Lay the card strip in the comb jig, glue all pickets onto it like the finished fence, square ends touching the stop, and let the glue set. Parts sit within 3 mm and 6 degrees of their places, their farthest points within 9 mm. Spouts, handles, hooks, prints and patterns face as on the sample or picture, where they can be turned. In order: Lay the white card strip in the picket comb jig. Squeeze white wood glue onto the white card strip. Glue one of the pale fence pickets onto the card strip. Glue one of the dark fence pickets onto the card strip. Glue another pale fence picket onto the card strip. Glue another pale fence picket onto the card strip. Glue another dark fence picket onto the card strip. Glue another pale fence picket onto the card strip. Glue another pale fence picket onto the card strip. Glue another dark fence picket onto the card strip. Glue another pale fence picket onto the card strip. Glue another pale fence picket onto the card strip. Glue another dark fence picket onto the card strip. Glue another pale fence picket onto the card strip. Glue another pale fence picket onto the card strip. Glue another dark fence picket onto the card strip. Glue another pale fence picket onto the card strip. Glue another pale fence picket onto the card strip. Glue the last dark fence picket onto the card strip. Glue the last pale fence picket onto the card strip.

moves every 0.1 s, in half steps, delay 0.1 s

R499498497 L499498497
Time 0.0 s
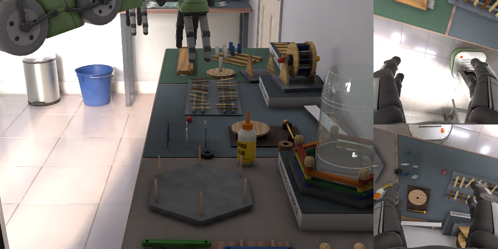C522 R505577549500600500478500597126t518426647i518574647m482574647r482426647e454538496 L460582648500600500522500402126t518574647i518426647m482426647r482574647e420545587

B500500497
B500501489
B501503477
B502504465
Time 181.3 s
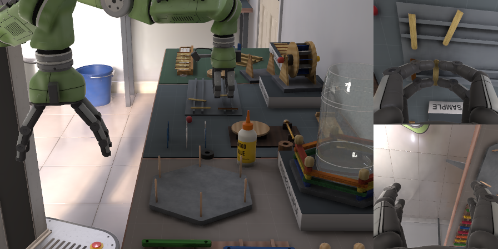C522 R447597451500600500599500511126t518426647i518574647m482574647r482426647e398549509 L526619589501600500498500600005t519511630i518490631m482489631r482511631e452555614

L475480608
L477484608
L477490608502502502500
L477492608
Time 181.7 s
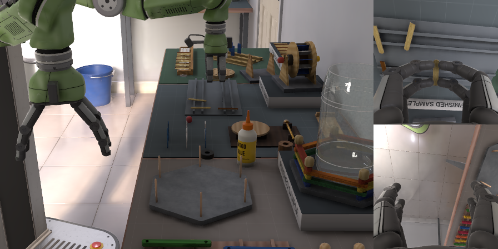C522 R447597451500600500599500511126t518426647i518574647m482574647r482426647e398549509 L521615611500600500499500600005t519511630i518490631m482489631r482511631e444556623

L477494608
L477496608500500500500
L475496608
L475498610
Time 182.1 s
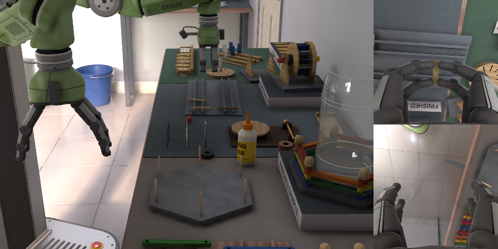C522 R447597451500600500599500511126t518426647i518574647m482574647r482426647e398549509 L516615634500600499499501600005t519511630i518490631m482489631r482511631e439558630

L477498610
L475500608
L477498606502502500500
L477498606
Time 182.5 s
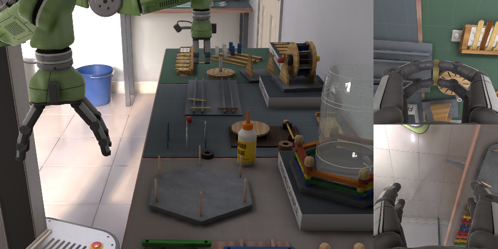C522 R447597451500600500599500511126t518426647i518574647m482574647r482426647e398549509 L511615656500600499500501600005t519511630i518490631m482489631r482511631e437558636

L475498608
L475500608
L477498608
L477498608
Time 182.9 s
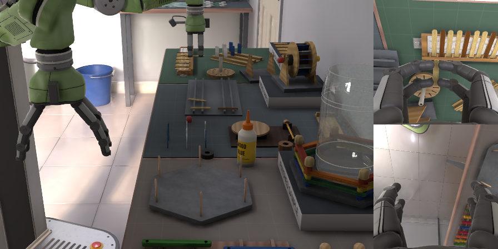C522 R447597451500600500599500511126t518426647i518574647m482574647r482426647e398549509 L507614678500600499500501600005t519511630i518490631m482489631r482511631e438558643

L475500608
L475500608502502500500
L477500606
L477500606
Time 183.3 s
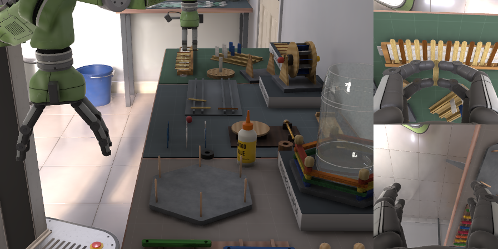C522 R447597451500600500599500511126t518426647i518574647m482574647r482426647e398549509 L502615701500600499501501600005t519511630i518490631m482489631r482511631e442557653

L477504606
L477506606
L478508600
L480510589
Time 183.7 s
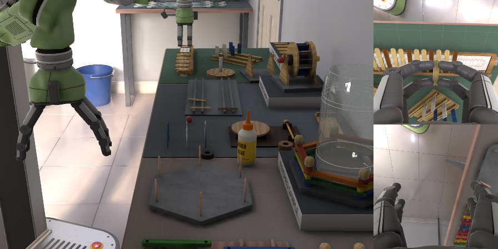C522 R447597451500600500599500511126t518426647i518574647m482574647r482426647e398549509 L497616723500600499501501600005t519511630i518490631m482489631r482511631e445554666

L484512565
L490512539
L495510514
L498502504
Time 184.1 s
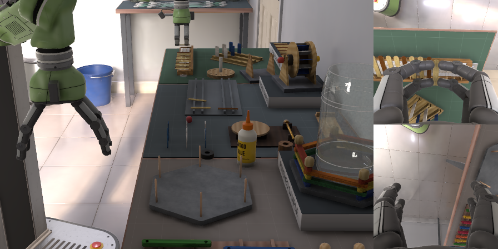C522 R447597451500600500599500511126t518426647i518574647m482574647r482426647e398549509 L495619732500600499501501600005t519511630i518490631m482489631r482511631e446552673

hold
hold
hold
hold
L498498498
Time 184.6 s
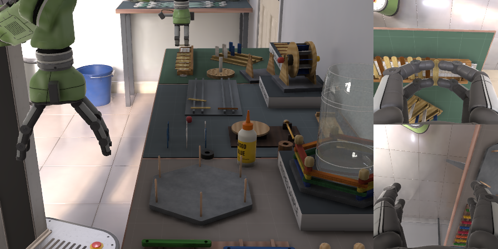C522 R447597451500600500599500511126t518426647i518574647m482574647r482426647e398549509 L495619733500600500501500600005t519511630i518490631m482489631r482511631e447553673

L498498496
hold
hold
hold
L500514498
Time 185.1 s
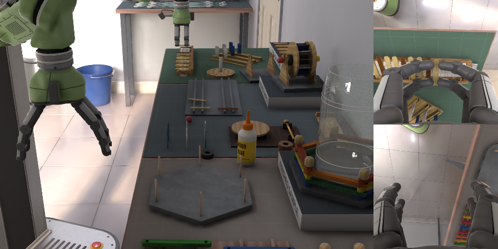C522 R447597451500600500599500511126t518426647i518574647m482574647r482426647e398549509 L495619732500600500501500600005t519511630i518490631m482489631r482511631e446553672

L502528498500498500500
L502530498
L502520500
L504512498m500504498r500495497
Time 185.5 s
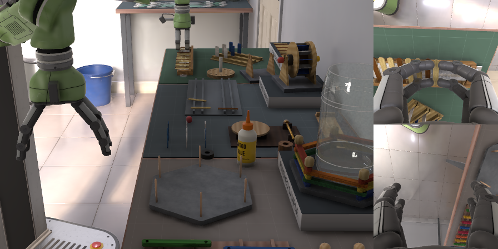C522 R447597451500600500599500511126t518426647i518574647m482574647r482426647e398549509 L496624732500600500500500600005t519511630i518490631m482489631r482511631e447554673

L506504498
hold
hold
hold
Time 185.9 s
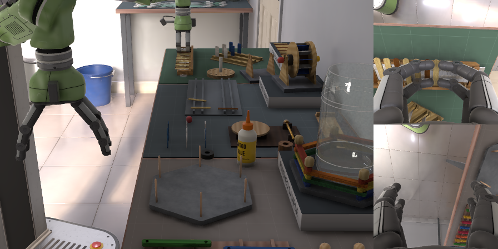C522 R447597451500600500599500511126t518426647i518574647m482574647r482426647e398549509 L496625732500600500500500600005t519511630i518490631m482489630r482511631e448554673

Lt500498498i500505497m500503499r500496498
Lt500499499i500502499m500501499r500499499
Lt500501500i500499500m500499500r500501500
Lt500501500i500498500m500498500
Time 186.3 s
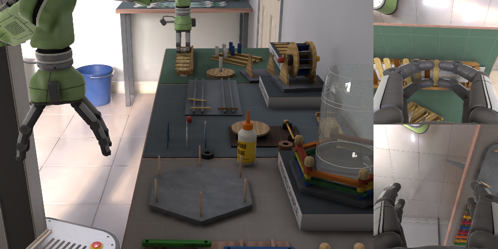C522 R447597451500600500599500511126t518426647i518574647m482574647r482426647e398549509 L496625732500600500500500600006t519512630i518490630m482489630r482511631e448554673

Lt500502500i500497500m500497500r500502500
L502500500t500502500r500503500
Li500497501m500497501
Lr500503501
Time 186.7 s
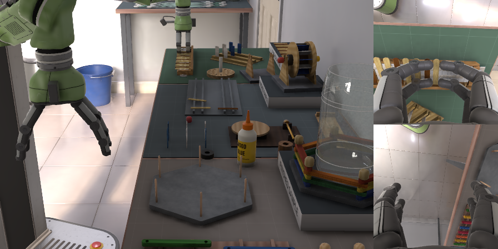C522 R447597451500600500599500511126t518426647i518574647m482574647r482426647e398549509 L497625732500600500500500600010t519514630i518487630m482487630r482513630e448554673

L500498498m500498501
L500490496i500498501
L501480492
L502468472r500499500e495506478
L505462446r500499500e488516461
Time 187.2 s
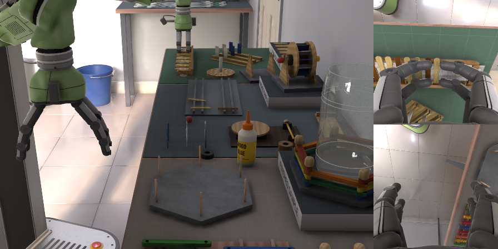C522 R447597451500600500599500511126t518426647i518574647m482574647r482426647e398548509 L497623731500600500500500600012t519514630i518486631m482485631r482515631e447554671

L503466418500502500500
L506472401500504500500m500501500
L505482391498506500500
L507486389498508502500
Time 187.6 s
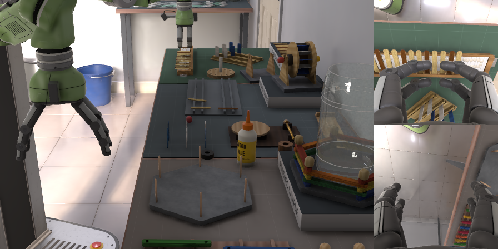C522 R447597451500600500599500511126t518426647i518574647m482574647r482426647e398548509 L499617714501600501502499600013t519514630i518485631m482485631r482514631e442558658

L507490391498510502500
L507492391498510500500i500500499
L507496389498510500500
L507496389498510500500
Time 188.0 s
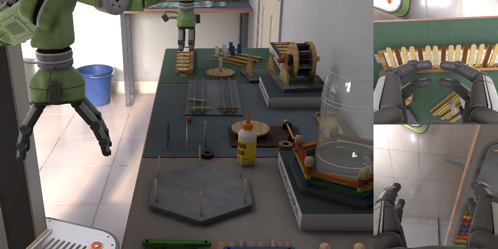C522 R447597451500600500599500511126t518426647i518574647m482574647r482426647e398548509 L500615692501600501508499600013t519514630i518486631m482486631r482514631e437561645

L507496391498510500500
L507496391498510500500
L507498391498510500500
L507500389498510502500
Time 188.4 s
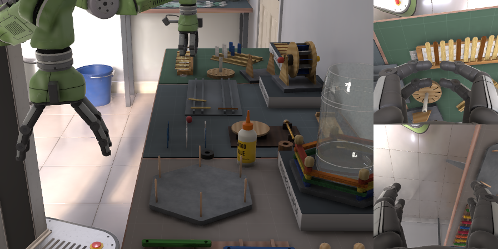C522 R447597451500600500599500511126t518426647i518574647m482574647r482426647e398548509 L502614669501600501515499599013t519514630i518486630m482486631r482514631e432561637

L509500389498510500500
L507500391498510500500
L507500391498510500500
L507500391498510500500
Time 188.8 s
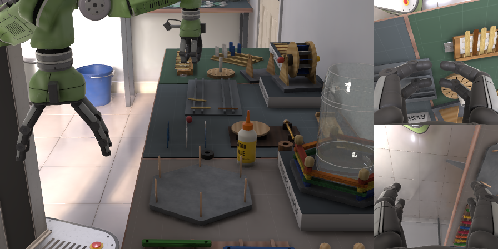C522 R447597451500600500599500511126t518426647i518574647m482574647r482426647e398548509 L504614647500600501522499597013t519514630i518486630m482486631r482514631e429560631

L507502391498510500500
L507502393498510500500
L509504393498510500500
L509506393496510500500
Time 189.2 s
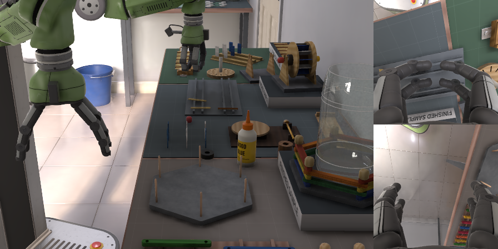C522 R447597451500600500599500511126t518426647i518574647m482574647r482426647e398548509 L506614624500600501529499596013t519514630i518486630m482486631r482514631e430560627

L507510393496508500500
L508516395498506500500
Re502498500 L508524401e526510470
L507530413498504498500
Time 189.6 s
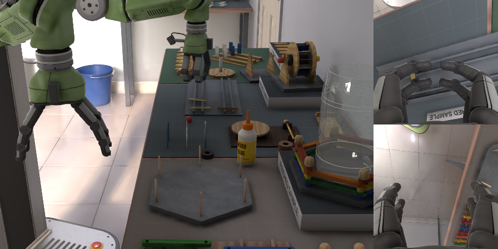C522 R447597451500600500599500511126t518426647i518574647m482574647r482426647e398548509 L508617602500600501534499594013t519514630i518486630m482486631r482514631e435560621

L502534442
L502532470
L499528490
L498520500
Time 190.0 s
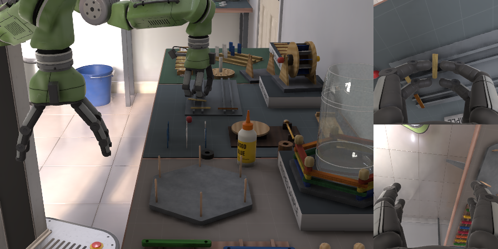C522 R447597451500600500599500511126t518426647i518574647m482574647r482426647e398548510 L509624591500600500536500593013t519514630i518486630m482486631r482514631e437562618

hold
L500502502
hold
hold
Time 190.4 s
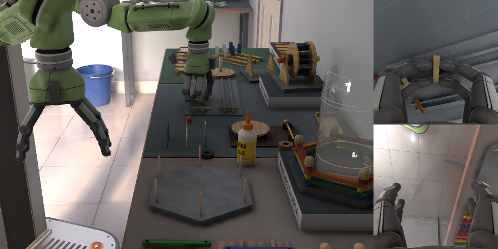C522 R447597451500600500599500511126t518426647i518574647m482574647r482426647e398548509 L509626591500600500536500593013t519514630i518486630m482486630r482514631e437563618

Lm500499500
hold
L498500504
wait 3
Lt500496500i500505500m500505500r500495499
hold
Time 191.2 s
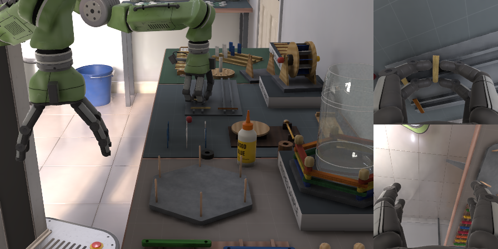C522 R447597451500600500599500511126t518426647i518574647m482574647r482426647e398548509 L509626591500600500536500593012t519514630i518486630m482485630r482514631e437563618

Lt500496501i500505500m500505500r500495500
Lt500497500i500505500m500505500r500495500
Lt500500499i500502499m500502499r500498499
Lt500498497i500505496m500505496r500495496
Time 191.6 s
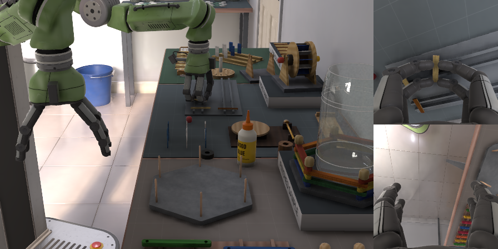C522 R447597451500600500599500511126t518426647i518574647m482574647r482426647e398548509 L509626591500600500536500593005t519510631i518489632m482489631r482510632e437563618

L498496502i500505496
L498484504t500498498m500505497
L497470518500498500500i500505498
L495462544500496500500
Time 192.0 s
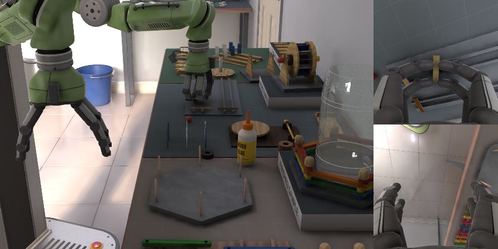C522 R447597451500600500599500511126t518426647i518574647m482574647r482426647e398548509 L509624591500600500535500594006t519511630i518490630m482489630r482511631e436562619

L492462571500486500500
L490468593500468500500
L489478607500448502500
L487484611500430502500
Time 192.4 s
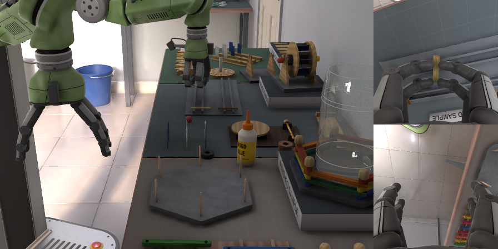C522 R447597451500600500599500511126t518426647i518574647m482574647r482426647e398548509 L508617607501600499520500598006t519511630i518490630m482489630r482511630e432560624

L487488613500416502500
L489492611502408500500
L489494611502406500500
L487496611502406500500
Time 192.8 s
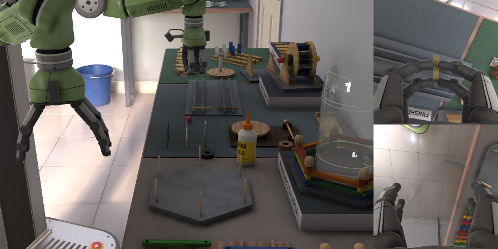C522 R447597451500600500599500511126t518426647i518574647m482574647r482426647e398548509 L506615630500600499461501592006t519511630i518490630m482489630r482511630e428557629

L487496613502406500500
L487498613500406500500
L489498611500406500500
L489498611502406502500
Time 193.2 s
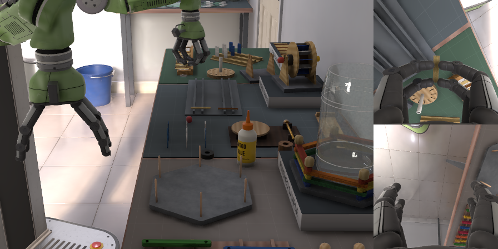C522 R447597451500600500599500511126t518426647i518574647m482574647r482426647e398548509 L503615653500600499412501547006t519511630i518490630m482489630r482511630e429555634

L489498611502406502500
L489498611502406500500
L487498611502406500500
L487498611502406500500
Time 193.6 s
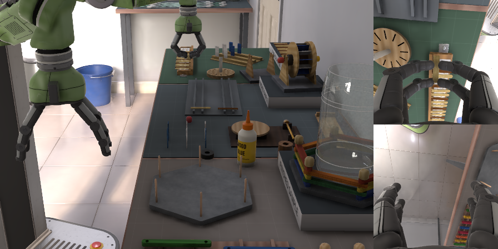C522 R447597451500600500599500511126t518426647i518574647m482574647r482426647e398548509 L501615676500600499402500481006t519511630i518490630m482489630r482511630e434552641

L487498611502406500500
L489498611502406500500
L489500611502406500500
L489502611502408500500
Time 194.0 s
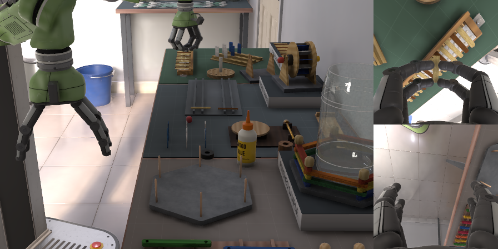C522 R447597451500600500599500511126t518426647i518574647m482574647r482426647e398548509 L498615699500600499436499423006t519511630i518490630m482489630r482511630e440548653

L489502611502416500500
L489504611502428500500
L490506605504446500500
L490510597504466500500
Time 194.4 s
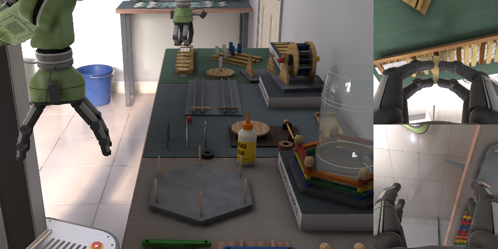C522 R447597451500600500599500511126t518426647i518574647m482574647r482426647e398548509 L496616722500600499488499401006t519511630i518490630m482489630r482511630e446543668

L493512575502484500500
L495514548
L499510524
L500504508
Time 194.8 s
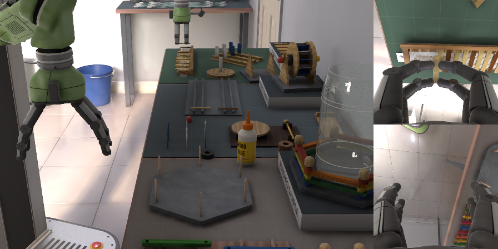C522 R447597451500600500599500511126t518426647i518574647m482574647r482426647e398548509 L495619736499600499499499400006t519511630i518490630m482489630r482511630e449541677

L500498500
hold
hold
hold
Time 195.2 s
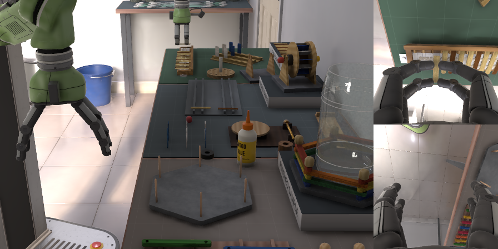C522 R447597451500600500599500511126t518426647i518574647m482574647r482426647e398548509 L495619737500600500499500400006t519511630i518490630m482489630r482511630e449541677

hold
L498498496
hold
hold
hold
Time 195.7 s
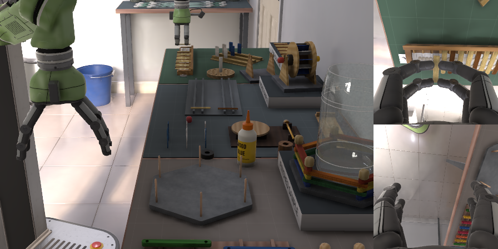C522 R447597451500600500599500511126t518426647i518574647m482574647r482426647e398548509 L495619736500600500499500400006t519511630i518490630m482489630r482511630e449541677

hold
L500514500500498500500
L500528500500496500500
L500530500
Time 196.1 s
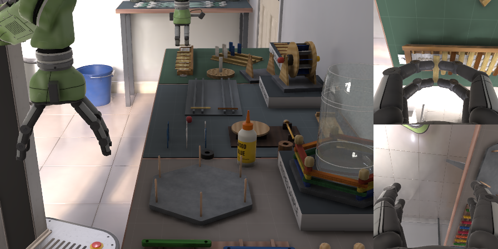C522 R447597451500600500599500511126t518426647i518574647m482574647r482426647e398548509 L495622737499600499500499400006t519511630i518490630m482489630r482511630e449542678

L502520500
L504510498502500498500
L504504498t500498499r500494496
hold
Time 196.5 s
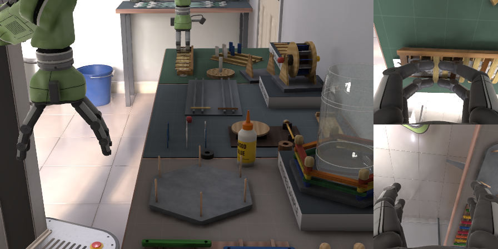C522 R447597451500600500599500511126t518426647i518574647m482574647r482426647e398548509 L496625737500600500501500400006t519511630i518490630m482489630r482511630e450543678

hold
hold
Lt500499500i500503498m500504498r500495498
Li500501499m500501499r500498499
L502500498t500501500i500499500m500499500r500501500
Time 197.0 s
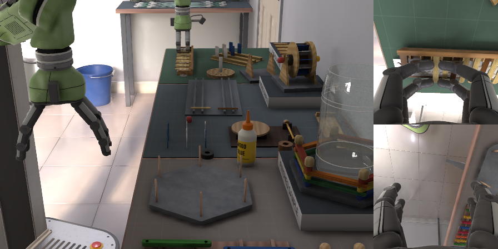C522 R447597451500600500599500511126t518426647i518574647m482574647r482426647e398548509 L496625737500600500501500400006t519511630i518490630m482489630r482511630e450543678

Lt500502500i500498500r500502500
Lt500503500i500498500m500498500r500503500
Li500498500m500497500
Lm500498500
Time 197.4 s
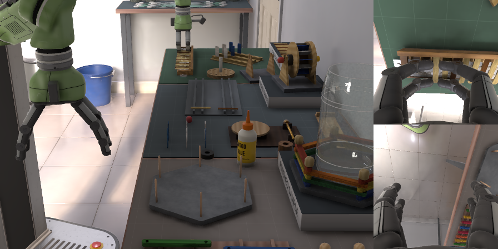C522 R447597451500600500599500511126t518426647i518574647m482574647r482426647e398548509 L496625737500600500500500400009t519513629i518488630m482488630r482513630e450543678

Lt500502501i500499500r500502501
L498496498t500502501
L498488498
L500476494e498502492
